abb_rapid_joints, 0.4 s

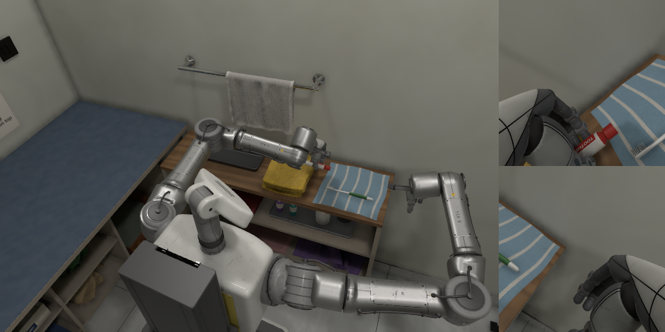R joints 37 84 -21 98 -102 70 -159, 603 -438 111, 0 0 -100, 100 2 0, 34, tips 14 26 134, 25 76 136, 6 76 136, -11 76 131. L joints 92 30 -77 101 58 -86 91, 668 -75 114, -1 1 -100, -100 2 1, 16, tips 16 -34 134, 25 -67 135, 6 -67 135, -11 -65 131. Torso joints 497. Base. Camera -397 -423 1161, 62 39 -68, 46 -89 -9
T_ROB_R: MoveAbsJ [37.4,84.4,-20.7,98.2,-102.4,70.1,-158.9], vmax, fine, tool0;
T_ROB_R: g_MoveTo 33.8;
T_ROB_R: Set_thumb [14.5,25.7,134.3];
T_ROB_R: Set_index [25.1,75.7,135.8];
T_ROB_R: Set_middle [6.4,75.6,135.8];
T_ROB_R: Set_ring [-11.2,76.4,131.4];
T_ROB_L: MoveAbsJ [92.5,29.5,-76.7,101.1,58.4,-86.1,91.2], vmax, fine, tool0;
T_ROB_L: g_MoveTo 16.3;
T_ROB_L: Set_thumb [15.9,-34.3,133.8];
T_ROB_L: Set_index [25.1,-66.9,135.1];
T_ROB_L: Set_middle [6.4,-66.6,134.7];
T_ROB_L: Set_ring [-10.9,-64.9,131.4];
Set_torso [496.8];
Set_base [0.0,0.0,0.0];

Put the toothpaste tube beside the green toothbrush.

T_ROB_R: MoveAbsJ [37.1,84.3,-20.8,98.3,-102.5,69.9,-158.8], vmax, fine, tool0;
T_ROB_R: g_MoveTo 34.0;
T_ROB_R: Set_thumb [14.3,25.4,134.3];
T_ROB_R: Set_index [25.2,75.9,135.9];
T_ROB_R: Set_middle [6.4,75.7,135.9];
T_ROB_R: Set_ring [-11.3,76.6,131.4];
T_ROB_L: MoveAbsJ [95.4,14.5,-79.0,81.1,57.8,-81.5,88.4], vmax, fine, tool0;
T_ROB_L: g_MoveTo 1.4;
T_ROB_L: Set_thumb [14.9,-44.3,130.8];
T_ROB_L: Set_index [23.5,-61.1,133.3];
T_ROB_L: Set_middle [6.3,-64.8,134.1];
T_ROB_L: Set_ring [-10.9,-62.9,130.8];
Set_torso [499.5];
Set_base [0.1,0.2,0.0];
